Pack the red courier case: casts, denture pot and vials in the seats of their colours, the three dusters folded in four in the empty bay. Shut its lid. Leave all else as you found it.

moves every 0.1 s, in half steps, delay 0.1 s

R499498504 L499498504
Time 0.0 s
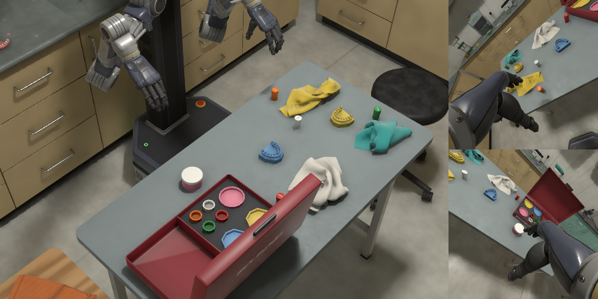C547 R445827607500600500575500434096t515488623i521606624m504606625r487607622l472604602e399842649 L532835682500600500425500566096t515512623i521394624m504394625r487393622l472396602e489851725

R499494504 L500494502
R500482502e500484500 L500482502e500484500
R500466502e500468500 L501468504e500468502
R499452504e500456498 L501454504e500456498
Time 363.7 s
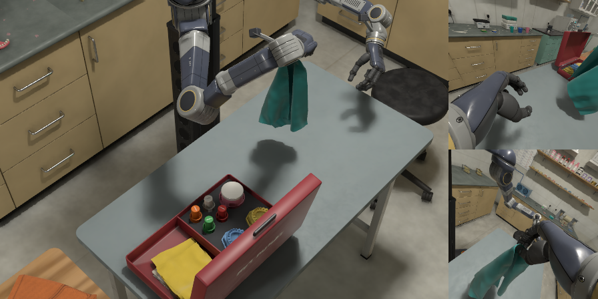C547 R550782602499594534548471583000t517543622i524557625m507556624r490543556l478542551e484793561 L607838636437567460451506587033t515477624i524429626m507429626r490460566l479461560e585821744

R492500507499486498500e503484495 L433512463484490527500
R492500507499486498500e505486496 L437510465484488527500
R492498507500486500500e505484496 L442510468486488526500
R492498507498486501500e505484496 L448510471486488526500
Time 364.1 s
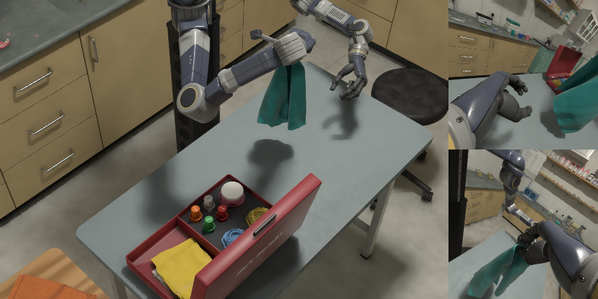C547 R549782603496594533539471588000t516543622i524557625m506555624r490543556l478542551e484789560 L592840627429548448442504582033t515477624i524429626m507429626r490460566l479461560e571831740

R494500505497486500500e509488498 L457508479487488528500
R497500505499488498500e510492499 L467506484486490526500e454516490
L482504492492494515500
R500498503500498500500
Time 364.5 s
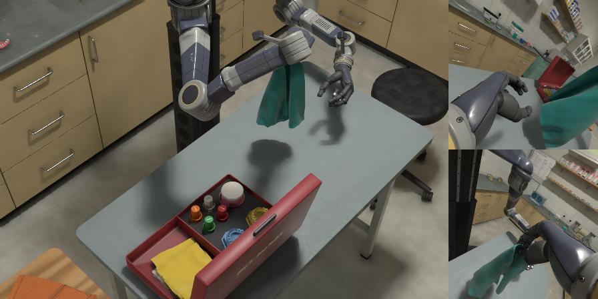C547 R548782604493595531530472591000t516543622i524557625m506555624r490543556l478542551e485786560 L583841621427526437435501576033t515477624i524429626m507429626r490460566l479461560e558836736

L498500504500500500500
hold
hold
hold
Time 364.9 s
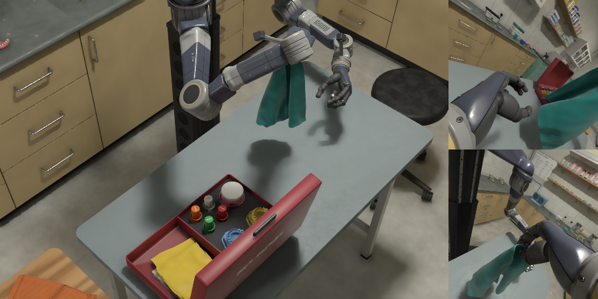C547 R548782604493595531529472592000t516543622i524557625m506555624r490543556l478542551e486786560 L583841621427524436434500575033t515477624i524429626m507429626r490460566l479461560e557836737

L498498501
hold
R498500504
hold
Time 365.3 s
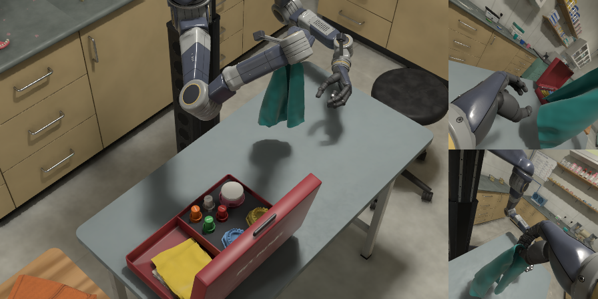C547 R548782604493595531529472592000t516543622i524557625m506555624r490543556l478542551e486786560 L582841621427524436434500575033t515477624i524429626m507429626r490460566l479461560e557836737

hold
hold
hold
hold
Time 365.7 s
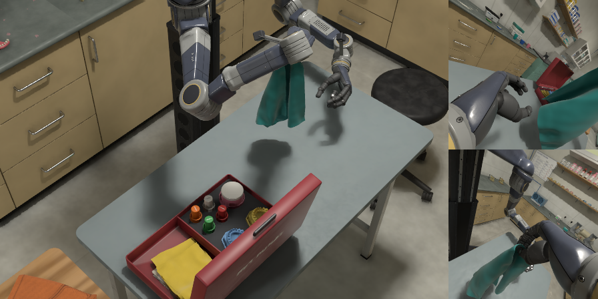C547 R548782604493595531529472592000t516543622i524557625m506555624r490543556l478542551e486786560 L582841621427524436434500575033t515477624i524429626m507429626r490460566l479461560e557836737

hold
hold
hold
hold
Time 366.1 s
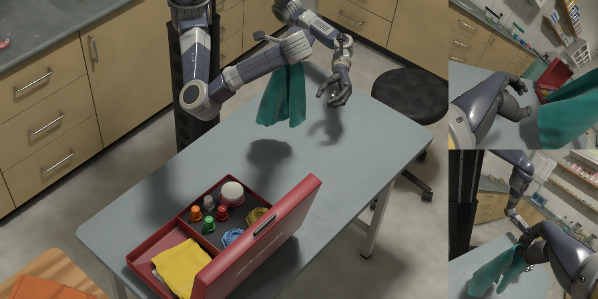C547 R548782604493595531529472592000t516543622i524557625m506555624r490543556l478542551e486786560 L582841621427524436434500575033t515477624i524429626m507429626r490460566l479461560e557836737

hold
hold
hold
hold
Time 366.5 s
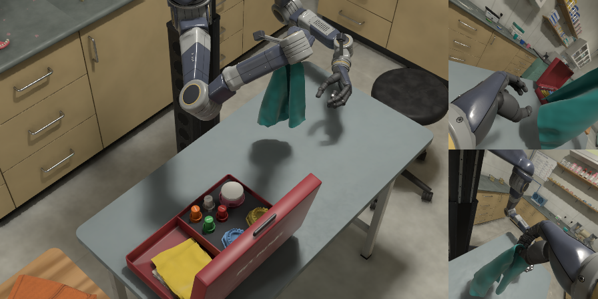C547 R548782604493595531529472592000t516543622i524557625m506555624r490543556l478542551e486786560 L582841621427524436434500575033t515477624i524429626m507429626r490460566l479461560e557836737

hold
hold
hold
hold
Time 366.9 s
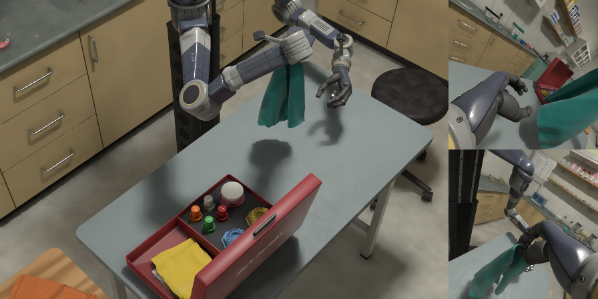C547 R548782604493595531529472592000t516543622i524557625m506555624r490543556l478542551e486786560 L582841621427524436434500575033t515477624i524429626m507429626r490460566l479461560e557836737

hold
hold
hold
hold
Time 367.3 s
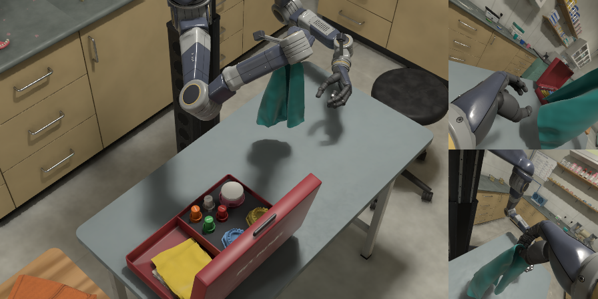C547 R548782604493595531529472592000t516543622i524557625m506555624r490543556l478542551e486786560 L582841621427524436434500575033t515477624i524429626m507429626r490460566l479461560e557836737

hold
hold
hold
hold
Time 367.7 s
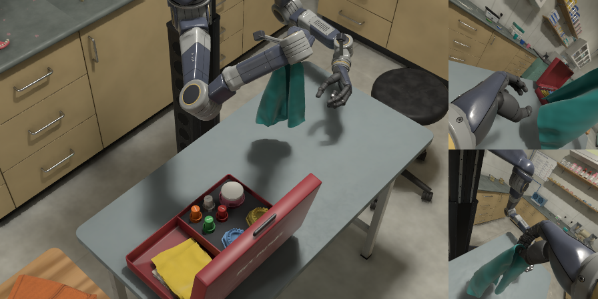C547 R548782604493595531529472592000t516543622i524557625m506555624r490543556l478542551e486786560 L582841621427524436434500575033t515477624i524429626m507429626r490460566l479461560e557836737

hold
hold
hold
hold
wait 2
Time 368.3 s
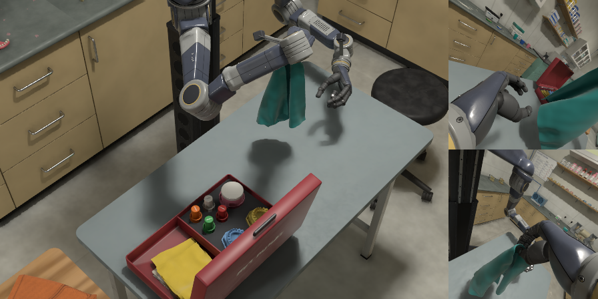C547 R548782604493595531529472592000t516543622i524557625m506555624r490543556l478542551e486786560 L582841621427524436434500575033t515477624i524429626m507429626r490460566l479461560e557836737

hold
hold
hold
hold
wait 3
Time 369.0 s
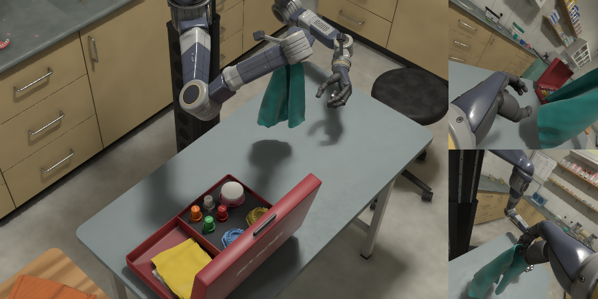C547 R548782604493595531529472592000t516543622i524557625m506555624r490543556l478542551e486786560 L582841621427524436434500575033t515477624i524429626m507429626r490460566l479461560e557836737

hold
hold
hold
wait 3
L491500489498506501500
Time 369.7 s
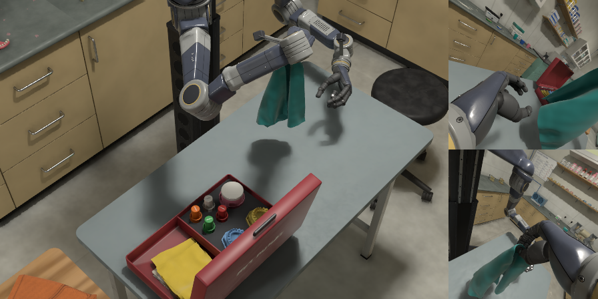C547 R548782604493595531529472592000t516543622i524557625m506555624r490543556l478542551e486786560 L582841621427524436434500575033t515477624i524429626m507429626r490460566l479461560e557836737

L485500474497512503500i500501500m500501500
L478500460498514504500
L473500452498514504500
L472500450495512504500t500499500
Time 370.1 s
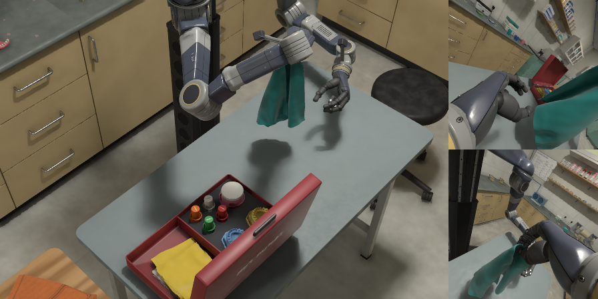C547 R548782604493595531529472592000t516543622i524557625m506555624r490543556l478542551e486786560 L579841614421522443441499581032t515477624i524430626m507430626r490460566l479461560e560838731

L473500452495512504500t501500500i500501500m500501500
L477500459497512503500t501496499i499503499m500503499r500500499l500500499
L482500471497512503500t500499500i500501500m500501500
L491500484
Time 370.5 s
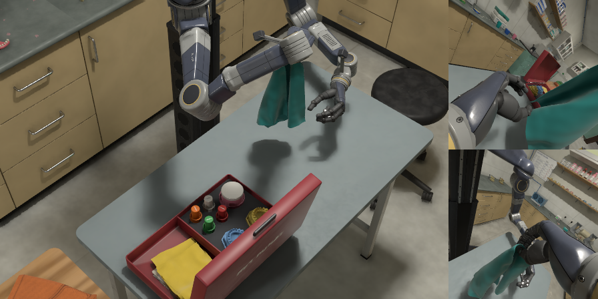C547 R548782604493595531529472592000t516543622i524557625m506555624r490543556l478542551e486786560 L573842604415518451450500587028t515475624i523432625m507431625r490460566l479461559e569837723

hold
L500498503500500500500r500500501l500500501
hold
hold
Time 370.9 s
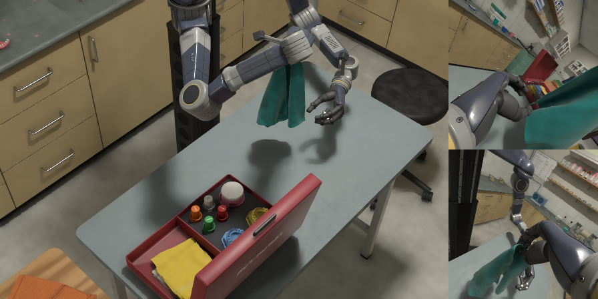C547 R548782604493595531529472592000t516543622i524557625m506555624r490543556l478542551e486786560 L573842603414517453452500588030t515476624i524431626m507431625r490460566l479461560e572836721

hold
hold
L498500504
L500500506
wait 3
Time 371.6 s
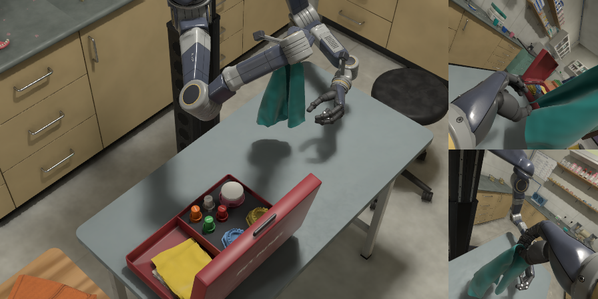C547 R548782604493595531529472592000t516543622i524557625m506555624r490543556l478542551e486786560 L573842603414517453452500588030t515476624i524431626m507431625r490460566l478461560e572836722

L493498495
L487498488e510496494
L478500482e511496491
L475500477
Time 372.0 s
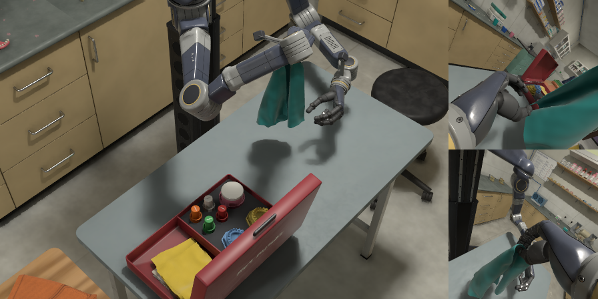C547 R548782604493595531529472592000t516543622i524557625m506555624r490543556l478542551e486786560 L572842602414517453452500588030t515476624i524431626m507431625r490460566l478461560e573836721

L475500477
L477500477
L480500480
L484498485
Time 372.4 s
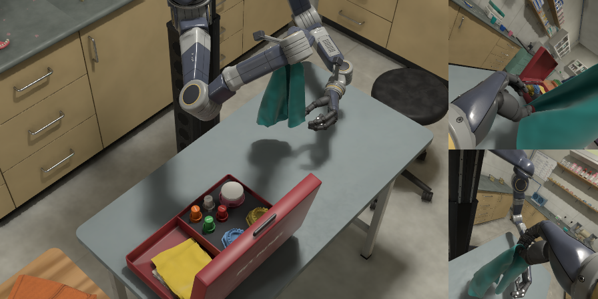C547 R548782604493595531529472592000t516543622i524557625m506555624r490543556l478542551e486786560 L567842596414517453452500588030t515476624i524431626m507431625r490460566l478461560e574836718

L491498492
hold
hold
hold
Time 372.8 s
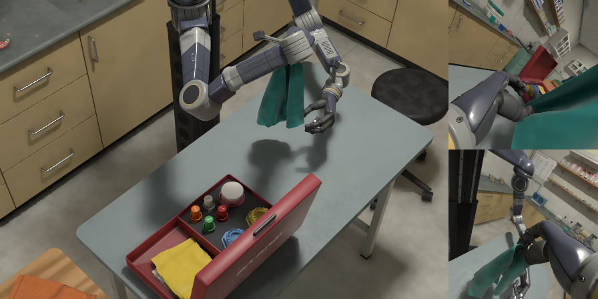C547 R548782604493595531529472592000t516543622i524557625m506555624r490543556l478542551e486786560 L564842594414517453452500588030t515476624i524431626m507431625r490460566l478461560e574836716

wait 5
L498498507i500501500m500501500
L495498510t500495499i499503499m500503499r500500499l500500499
L494498511t500497500i500504500m500504500
L494498511t500493500i500505500m500505500
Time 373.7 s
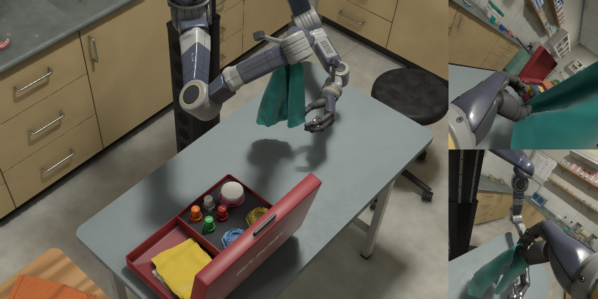C547 R548782604493595531529472592000t516543622i524557625m506555624r490543556l478542551e486786560 L564842595414517452452500588025t515474624i523433625m507433625r490460566l478461560e573836717

L495498510t500492500m500505500l501500500
L495498510t500497500i500505500m500505500
L495500510t500498500i500505500m500505500r500500501
L497500508t500498501i500505500m500505500
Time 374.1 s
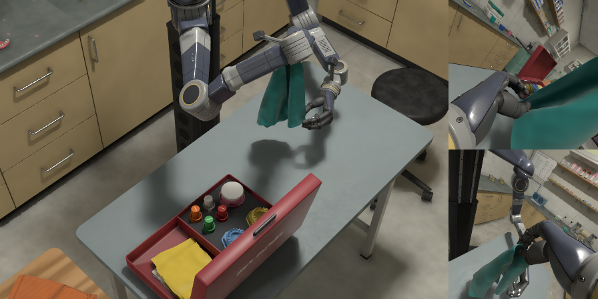C547 R548782604493595531529472592000t516543622i524557625m506555624r490543556l478542551e486786560 L563842597414517452452500588013t515468624i524439625m507439625r490460566l479461559e571837718

Li500505500m500505500
L498498504t500496500i500505500m500505500
Lt500494500i500505500m500505500
Lt500494500i500506500m500505500
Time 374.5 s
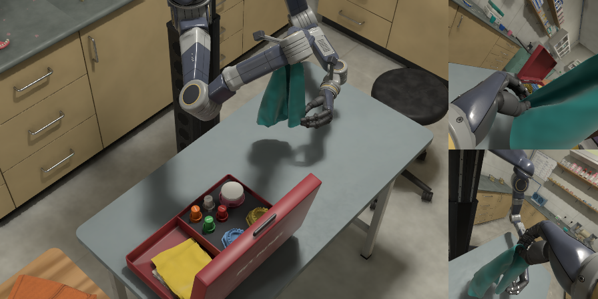C547 R548782604493595531529472592000t516543622i524557625m506555624r490543556l478542551e486786560 L563842598414517452452500588004t515464625i524445626m507446625r490460566l479461559e570837719

Lt500495500i500506500m500506500
Lt500494500i500506499m500506500
Lt500492499
Lt500491497i499504498m499505497r500500499
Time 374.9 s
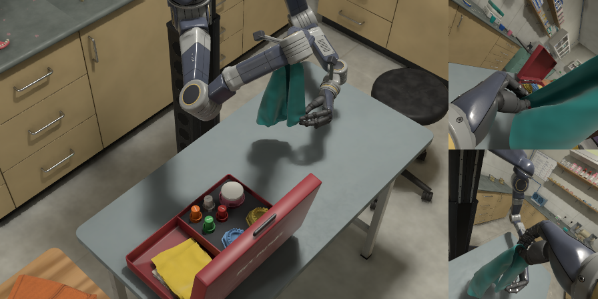C547 R548782604493595531529472592000t516543622i524557625m506555624r490543556l478542551e486786560 L563842598414517453452500588000t515462626i525450626m507449627r490460566l479461559e570837719

Lt501482494i497509497m498510495r500500497l500500498
Lt502475489i495512495m498513492
Lt502474489i495512495m498514492r500500497l500500497
Lr500500497
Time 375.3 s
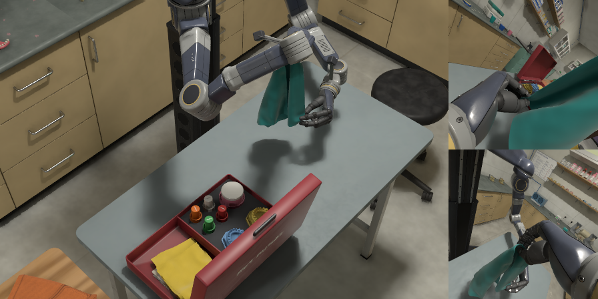C547 R548782604493595531529472592000t516543622i524557625m506555624r490543556l478542551e486786560 L563842598414517453452500588000t514460625i524451625m504452626r490460564l479461557e570837719

Lr500500497l501499498
Li496512495r500500497l501499498
Lr500500497l500499498
R500498500499500498500 L505494509505498493500l500500498e519492510
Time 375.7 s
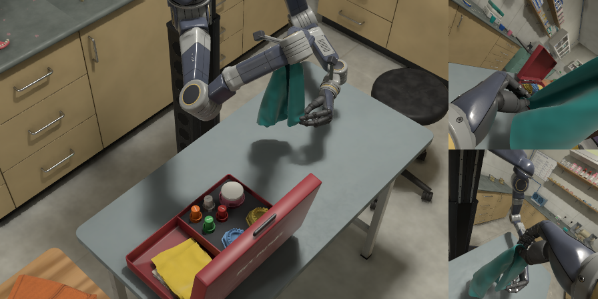C547 R548782604493595531529472592000t516543622i524557625m506555624r490543556l478542551e486786560 L563842598414517453452500588000t515460625i524451625m506451626r491460560l479460555e570837719

R500498497 L515490517510498484500r499499497l500500498
R503498497497502500500 L524486524513498478500l500499498
R505500496497504500500 L529484530513498478500
R505500493 L533482535513498478500r500499499l500499499
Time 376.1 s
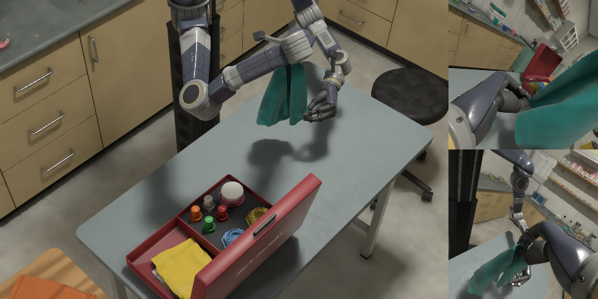C547 R548782603494595530529473592000t516543622i524557625m506555624r490543556l478542551e486786559 L567840601417531453450500587000t515460625i524451625m506452626r490459557l479459552e576834723

R505498490499502498500e496484495 L536478538513498478500r500498499
R508498491499502498500e492478494 L537478536513498478500
R508498491499504498500e493482495 L536478535513498478500
R508500488497504500500e497486497 L533474532511498477500
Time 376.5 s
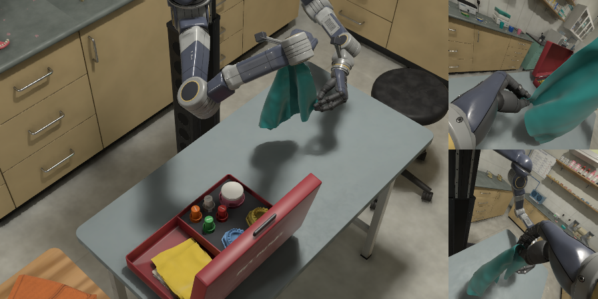C547 R550782601495595529531473591000t516543622i524557625m506555624r490543556l478542551e485783559 L576836609425549455448499586000t515460625i524451625m506452626r490458556l478458551e583829729

R508500485496504498500 L534468529510496475500
R511500482497504497500 L534464529510496475500
R513500481497504497500 L534462529510496475500e542458514
R514502482495504497500 L534460526510496475500
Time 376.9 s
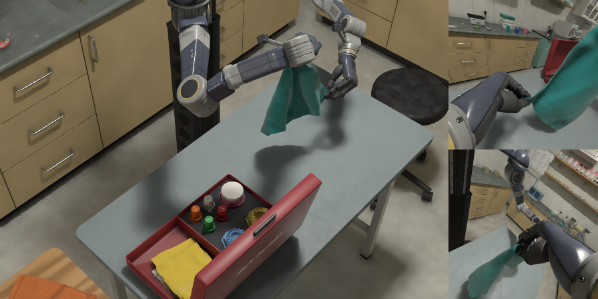C547 R553783596497596528534475591000t516543622i524557625m506555624r490543556l478542551e484781558 L584830615437565458446502584000t515460625i524451625m506452626r490458556l478458551e591821734

R515502481495504497500 L532460525512494474500m499511494
R514502480497504497500 L531460523512494474500
R513502481497504497500 L528462520510496475500
R515506481496504498500 L527464516511494477500
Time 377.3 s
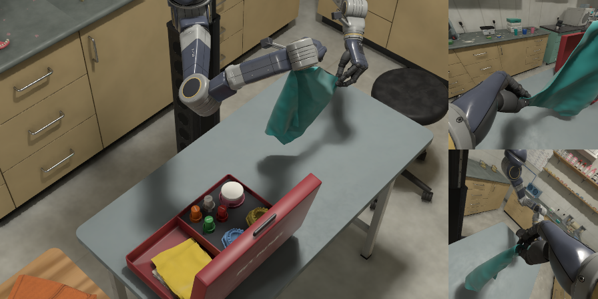C547 R557783592500597525536477590000t516543622i524557625m506555624r490543556l478542551e486780558 L592822621453580462443506582000t514459625i524451625m503453625r490458556l478458551e599812736

R517510480496504498500e503494500 L525468510511494477500
R516516478496504498500e503496500 L524470509511494477500
R516520478495504497500e501504502 L524472506511494477500
R515524481497504497500e504506502 L522472504511492477500
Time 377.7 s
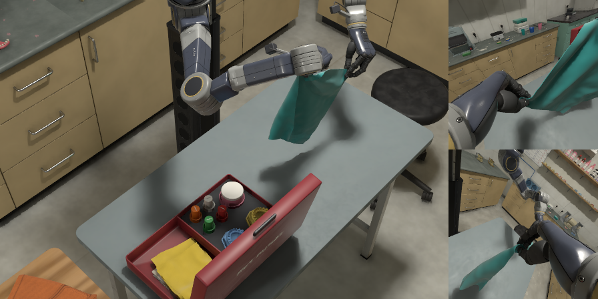C547 R561786587502597522538479590000t516543622i524557625m506556624r490543556l478542551e487779558 L599816623470590467441509580000t514459625i524451625m503453625r490458556l478458551e606803735

R515524481497504497500 L521472503511492477500
R515524481496504498500 L518474503513494478500
R517526483496504498500 L518478503511494479500
R515528484496504498500 L516482500510492481500e521460479
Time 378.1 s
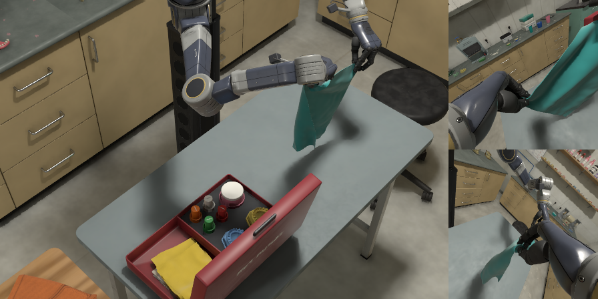C547 R565792582504598520541480589000t516543622i524557625m506556624r490543556l478542551e488781559 L605810624487596475438512578000t514459625i524451625m503453625r490458556l478458551e612793730

R511530485497504497500 L513486497508494485500
R509532486497502497500m499491496 L512488495508494488500
R511534485496502498500 L510488496508492488500
R511534488 L510490496508492488500
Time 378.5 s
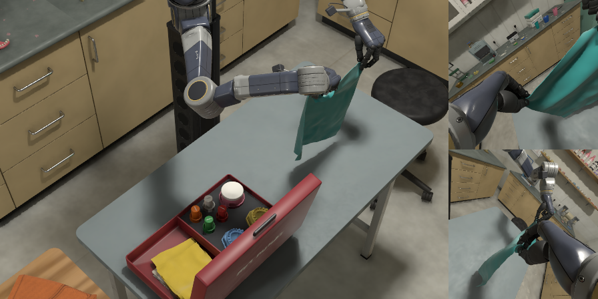C547 R568799579506598518542481589000t516543622i524557625m506556625r490543556l478542551e489784559 L608807623499598481436514575000t514459625i524451625m503453625r490458556l478458551e616786725

R509532489497502497500 L509492498506494489500
R509526492e501504502 L506492498507494486500
R505522493 L504494499508494488500
R500512497497502500500 L502494499505496493500
